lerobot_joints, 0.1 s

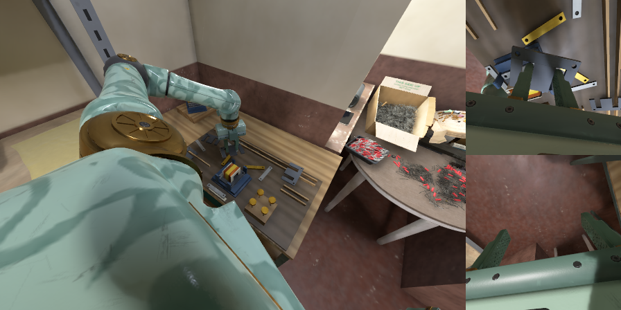R joints 66 47 -77 122 108 -114 110, 370 -187 976, 0 -1 -100, 0 100 -1, 110. L joints 64 91 -85 107 109 -76 -68, 327 491 944, 0 -7 -100, 97 -25 2, 31. Torso joints 402. Base. Head 60 48. Camera 85 69 1438, 34 58 -74, 86 -51 0
{"right_j1.pos": 66.2, "right_j2.pos": 47.3, "right_j3.pos": -76.8, "right_j4.pos": 122.2, "right_j5.pos": 107.5, "right_j6.pos": -114.4, "right_j7.pos": 109.8, "right_grip.pos": 100, "left_j1.pos": 63.9, "left_j2.pos": 91.2, "left_j3.pos": -84.7, "left_j4.pos": 106.7, "left_j5.pos": 108.8, "left_j6.pos": -76.4, "left_j7.pos": -68.0, "left_grip.pos": 29, "t1.pos": 402.1, "forward.pos": 0.0, "left.pos": 0.0, "turn_left.pos": 0.0, "pan.pos": 59.6, "tilt.pos": 47.8}

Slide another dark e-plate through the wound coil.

{"right_j1.pos": 66.2, "right_j2.pos": 47.3, "right_j3.pos": -76.8, "right_j4.pos": 122.2, "right_j5.pos": 107.5, "right_j6.pos": -114.4, "right_j7.pos": 109.8, "right_grip.pos": 100, "left_j1.pos": 61.0, "left_j2.pos": 98.1, "left_j3.pos": -85.9, "left_j4.pos": 115.1, "left_j5.pos": 102.4, "left_j6.pos": -71.6, "left_j7.pos": -45.7, "left_grip.pos": 0, "t1.pos": 402.0, "forward.pos": 0.0, "left.pos": 0.0, "turn_left.pos": 0.0, "pan.pos": 59.5, "tilt.pos": 47.8}
